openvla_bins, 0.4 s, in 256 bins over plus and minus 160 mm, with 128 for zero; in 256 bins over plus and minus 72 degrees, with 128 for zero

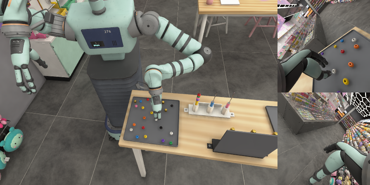R -291 -44 505, 9 62 78, -3 79 -62, 81, tips 13 -10 103, 18 89 104, 3 90 105. L 85 107 847, 9 62 78, -16 -76 63, 18, tips 12 -24 104, 20 -55 106, 6 -55 105. Base. Camera 1592, -9 -62 -78

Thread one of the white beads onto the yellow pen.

128 128 128 128 128 128 255 128 128 128 128 128 128 128 128 128 129 133 135 128 127 127 58 128 128 128 128 128 128 128 128 128 128 128 128
